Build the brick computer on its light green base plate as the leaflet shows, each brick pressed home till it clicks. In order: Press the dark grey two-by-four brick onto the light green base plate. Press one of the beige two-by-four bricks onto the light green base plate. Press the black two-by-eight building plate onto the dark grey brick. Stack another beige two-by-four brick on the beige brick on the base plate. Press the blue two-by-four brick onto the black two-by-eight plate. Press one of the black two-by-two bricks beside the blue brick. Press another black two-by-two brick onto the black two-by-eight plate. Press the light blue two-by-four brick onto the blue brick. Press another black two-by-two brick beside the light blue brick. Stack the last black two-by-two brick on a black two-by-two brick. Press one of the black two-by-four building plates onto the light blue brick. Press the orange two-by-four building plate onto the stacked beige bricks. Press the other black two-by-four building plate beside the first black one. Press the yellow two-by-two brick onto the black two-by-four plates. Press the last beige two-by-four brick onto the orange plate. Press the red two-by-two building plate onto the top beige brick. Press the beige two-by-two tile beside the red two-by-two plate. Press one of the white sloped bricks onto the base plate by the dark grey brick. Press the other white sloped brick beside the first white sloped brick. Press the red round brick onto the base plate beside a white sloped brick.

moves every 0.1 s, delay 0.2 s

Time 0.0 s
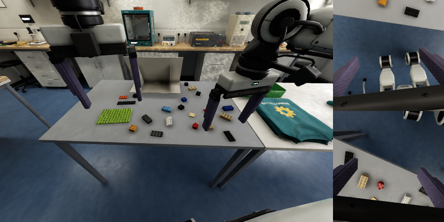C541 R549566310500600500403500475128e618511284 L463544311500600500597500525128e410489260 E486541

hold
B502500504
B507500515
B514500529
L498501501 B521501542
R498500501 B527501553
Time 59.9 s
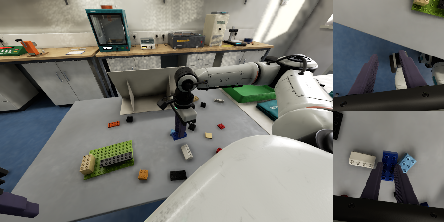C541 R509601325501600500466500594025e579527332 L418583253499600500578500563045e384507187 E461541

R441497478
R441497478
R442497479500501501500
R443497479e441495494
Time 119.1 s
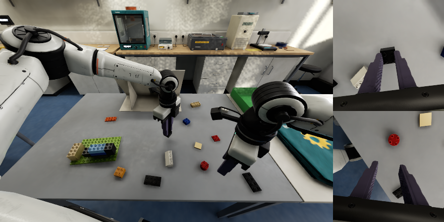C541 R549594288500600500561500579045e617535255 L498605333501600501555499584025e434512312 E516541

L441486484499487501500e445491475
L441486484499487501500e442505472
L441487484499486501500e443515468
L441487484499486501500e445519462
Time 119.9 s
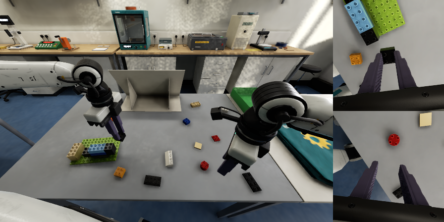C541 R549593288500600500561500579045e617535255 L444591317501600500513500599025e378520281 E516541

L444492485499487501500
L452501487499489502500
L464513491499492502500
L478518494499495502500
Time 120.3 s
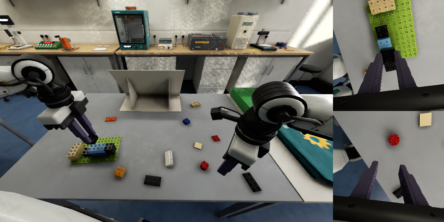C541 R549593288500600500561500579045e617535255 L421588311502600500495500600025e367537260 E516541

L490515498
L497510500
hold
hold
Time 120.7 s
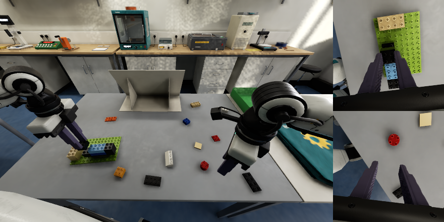C541 R549594288500600500561500579045e617535255 L415595309500600499490501600025e366541255 E516541

hold
L499503500501500500500
L498507500
L499511500
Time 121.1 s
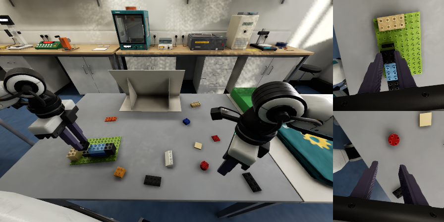C541 R549594288500600500561499579045e616535255 L415595309500600500490500600025e366541254 E516541

L500513500
L500510500
L501507500
L500506500
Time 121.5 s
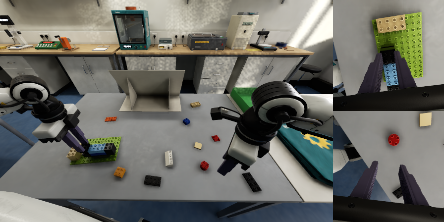C541 R549594288500600500561499579045e616535255 L415600309500600500490500600025e365541253 E516541

L500506500
L500506500
hold
hold
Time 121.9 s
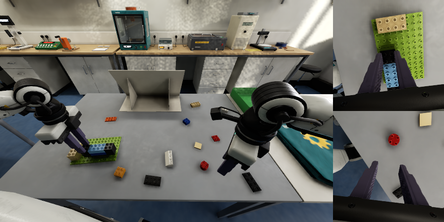C541 R549594288500600501561499579045e616535256 L415602309500600500490500600025e365542253 E516541

L500506500
L500509500
hold
hold
L500504500
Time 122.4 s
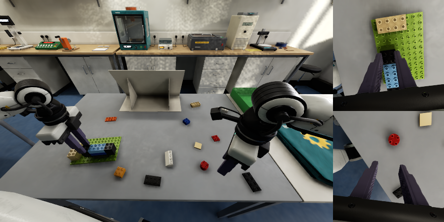C541 R549594288500600501561499579045e616535256 L414602309500600501490499600025e365542253 E516541

L500501500
L500500500
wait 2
L500500500500500500520
hold
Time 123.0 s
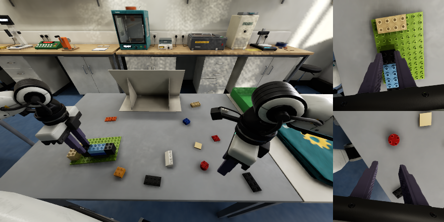C541 R549593288500600500561500579045e616535255 L415602309500600500490500600025e365541253 E516541

hold
hold
hold
hold
L502496499
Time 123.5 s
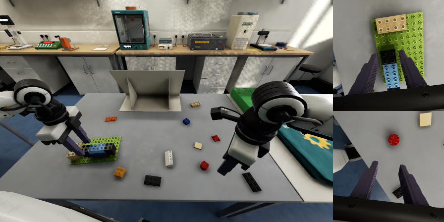C541 R549593288500600501561499579045e616535255 L415602309500600500490500600045e365541253 E516541

L505489498
L517484494500501500500
L535483489500503500500
L548486484499505500500
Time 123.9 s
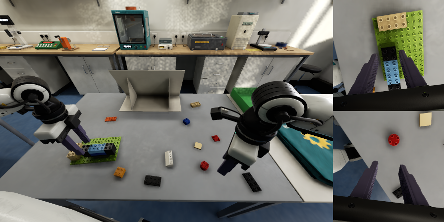C541 R549593288500600500561499579045e617535255 L418598308500600501491499600045e366540255 E516541

L554492481499505500500
L557497480500505499500
L558498480500505499500
L559497480499505499500e539462552
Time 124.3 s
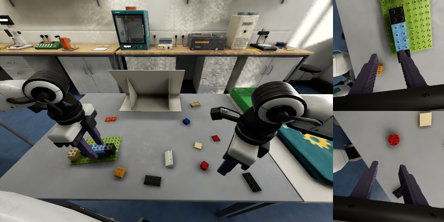C541 R549594288500600500561499579045e616535255 L441594300499600501498499600045e372528272 E516541

L559497479499505499500e549463551
L558499480500505499500e556469547
L557501480500505498500e561474540
L552509483499504498500e560484532
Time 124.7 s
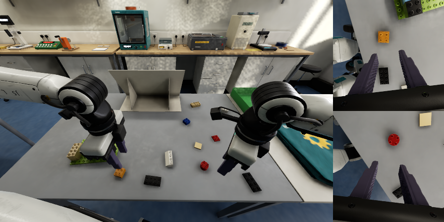C541 R549594288500600501561499579045e616535255 L466593291498600501506499600045e394512296 E516541

L542521485499504498500
L530530490
L517535495500501498500
L508536498
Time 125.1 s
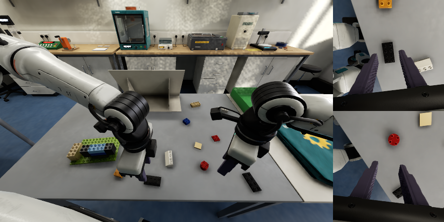C541 R549594288500600500561499579045e616535255 L483599285499600500512500599045e414507306 E516541

L503534500
L501527500e509514505
L501518500
L500510501
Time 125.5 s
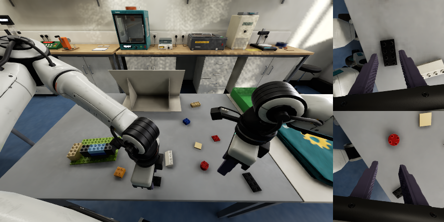C541 R549593288500600501561499579045e616535255 L487614284500600500512500599045e423516311 E516541

hold
L500500500
hold
hold
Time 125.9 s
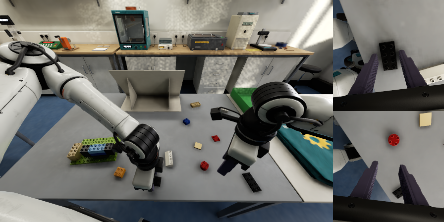C541 R549594288500600500561499579045e617535255 L487618284500600500512500599045e425519312 E516541

L500500500500501500460
L500500500500501500460
L500500501500500500460
L500500501500499500461
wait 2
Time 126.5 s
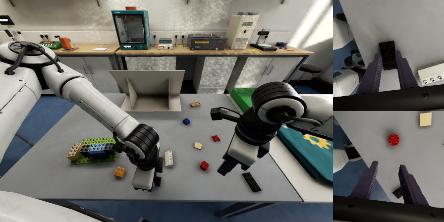C541 R549594288500600500561500579045e616535255 L487618284500600500513500599025e425519312 E516541

hold
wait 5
L500496500
L499487500
L492475504
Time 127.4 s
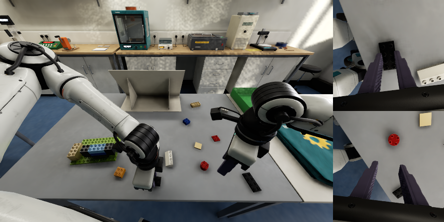C541 R549594288500600500561499579045e617535255 L487618284500600500512500599025e424519312 E516541

L481464510500498501500
L468464516499496501500
L456473522499494501500
L449483526500494501500e434505461
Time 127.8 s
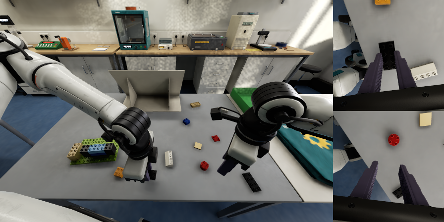C541 R549594288500600500561500579045e616535255 L479603289500600500509500600025e409512305 E516541

L446488528500494501500e441514457
L445490528500493501500e449521455
L445491528500493502500e458523457
L449493527501494502500e470523463
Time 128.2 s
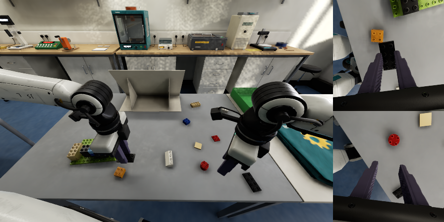C541 R549594288500600501561500579045e617535255 L459597299501600499501501600025e387516291 E516541

L454497523500494502500e479519470
L465502517500496502500
L481506510
L492507504500499501500
